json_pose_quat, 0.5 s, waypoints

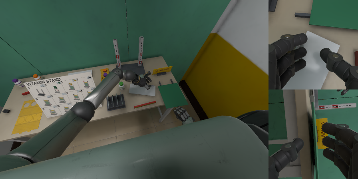R 328 -412 13, 93 36 -2, 2 1 100, 28, tips 0 -24 145, 23 22 147, 0 22 147, -23 22 147. L 558 -240 122, 10 -68 -73, -99 -5 -9, 20, tips 0 20 145, 23 -18 146, 0 -18 146, -23 -18 146. Base. Camera 121 -19 785, 52 -12 -84, -23 -97 0
{"right": {"position": [0.328, -0.412, 0.013], "rotation": [0.397, 0.403, 0.590, 0.576], "gripper": 0.028, "thumb": [0.000, -0.024, 0.145], "index": [0.023, 0.022, 0.147], "middle": [0.000, 0.022, 0.147], "ring": [-0.023, 0.022, 0.147]}, "left": {"position": [0.558, -0.240, 0.122], "rotation": [0.222, 0.661, -0.654, 0.294], "gripper": 0.020, "thumb": [0.000, 0.020, 0.145], "index": [0.023, -0.018, 0.146], "middle": [0.000, -0.018, 0.146], "ring": [-0.023, -0.018, 0.146]}, "base": [0.000, 0.000, 0.000]}

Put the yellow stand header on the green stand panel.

{"right": {"position": [0.377, -0.411, 0.012], "rotation": [0.401, 0.402, 0.589, 0.575], "gripper": 0.029, "thumb": [0.000, -0.025, 0.145]}, "left": {"thumb": [0.000, 0.019, 0.144]}}
